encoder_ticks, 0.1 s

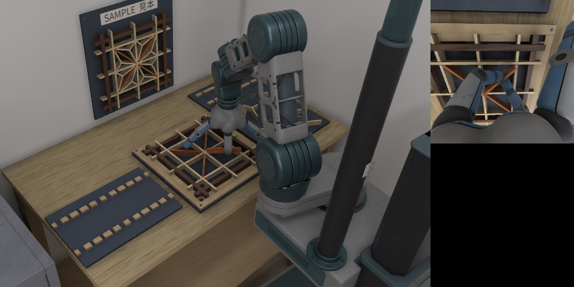R joints -76 88 16 126 5 39 -156, 396 76 850, -3 -6 -100, -78 62 -1, 0, tips 0 -11 157, 129 0 133, 0 8 156, -121 0 140. Torso joints 560. Base. Camera -408 785 1759, 59 -49 -64, -60 -80 5
1180,3053,2231,3478,2101,2493,270,0,0,-11,157,129,0,133,0,8,156,-121,0,140,560,0,0,2048

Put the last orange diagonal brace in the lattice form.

1180,3051,2238,3480,2100,2483,273,0,0,-4,153,128,0,133,0,-4,149,-121,0,140,560,0,0,2048
